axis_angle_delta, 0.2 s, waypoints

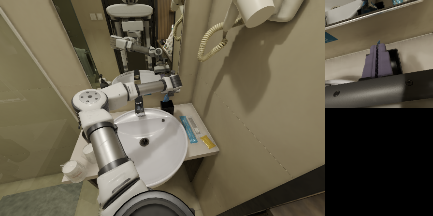R 904 -152 198, 71 -1 -70, -1 -100 1, 2. Base. Camera 253 -13 649, 74 -12 -67, -16 -99 0

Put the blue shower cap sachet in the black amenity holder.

gripper: 0.0
base: -0.1 0.0 0.0
